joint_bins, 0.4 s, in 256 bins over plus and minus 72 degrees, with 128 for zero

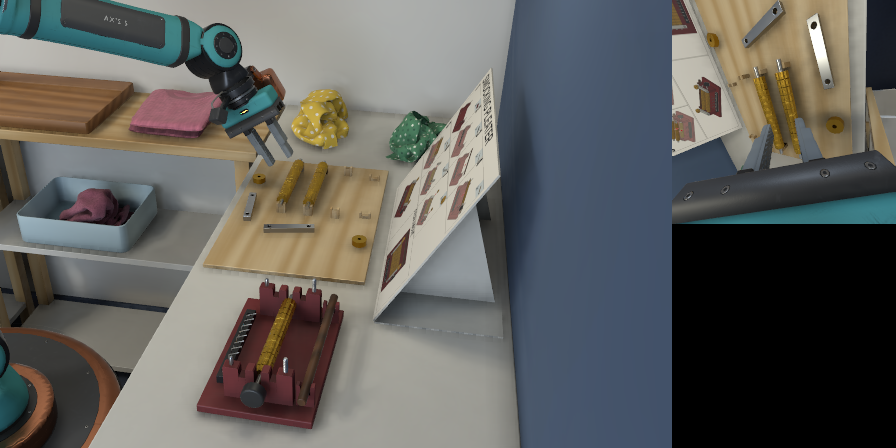R joints -55 -5 117 -30 49 -29, 473 446 87, 52 9 -85, -84 -15 -52, 31. Camera 984 -684 688, -28 81 -52, 94 34 2

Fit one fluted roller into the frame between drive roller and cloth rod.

127 129 129 127 126 130 72
